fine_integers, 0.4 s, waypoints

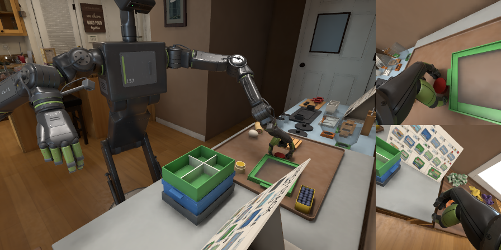R 444 -351 214, -6 1 -100, 100 1 -6, 16, tips 15 31 124, 24 62 125, 6 63 125, -10 40 66, -21 39 60. L 578 427 18, 0 1 -100, -69 -72 -1, 57, tips 15 -11 124, 23 -83 125, 6 -83 125, -10 -40 66, -21 -39 60. Base. Camera 966 -382 512, -73 55 -40, 60 80 0
44422,-35111,21442,-21786,-21969,582,1638,1540,3110,12395,2387,6240,12515,581,6254,12494,-978,4009,6602,-2141,3917,5987,57758,42729,1849,-29068,11732,25,5717,1490,-1088,12415,2331,-8304,12515,622,-8305,12533,-976,-4025,6628,-2104,-3947,5952,0,0,0

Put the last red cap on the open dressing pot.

44409,-35104,21445,-21791,-21974,594,1643,1535,3105,12397,2332,6285,12468,582,6249,12497,-980,4013,6617,-2076,3897,5948,57796,42724,1838,-29078,11733,29,4488,1495,-1717,12419,2330,-7568,12517,621,-7591,12536,-1029,-4027,6612,-2129,-3943,5887,-9,-11,-4
